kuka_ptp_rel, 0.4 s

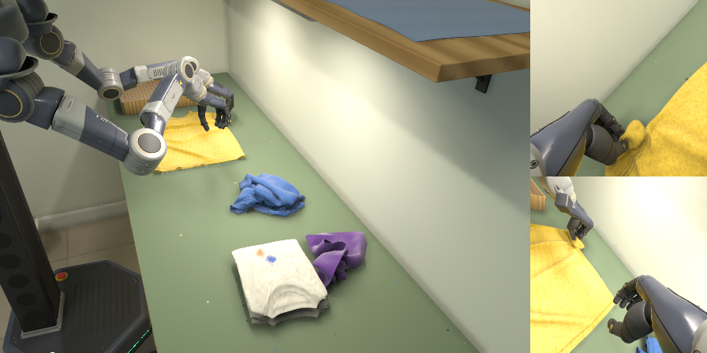R joints 9 61 -66 81 35 -76 35, 557 48 921, 0 0 -100, 91 42 0, 27, tips 15 26 124, 22 68 125, 4 68 125, -12 69 122, -27 71 109. L joints 40 48 -43 56 43 -54 -18, 661 337 816, 7 -1 -100, -98 17 -7, 0, tips 15 -30 124, 20 -46 124, 3 -45 124, -12 -47 122, -28 -49 109. Torso joints 568. Base. Camera 353 -1200 1563, 25 79 -56, 96 -29 1

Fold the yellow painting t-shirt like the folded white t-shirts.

R: PTP_REL {A1 -6.73, A2 0.30, A3 1.78, A4 -18.19, A5 -2.98, A6 10.80, A7 -0.27}
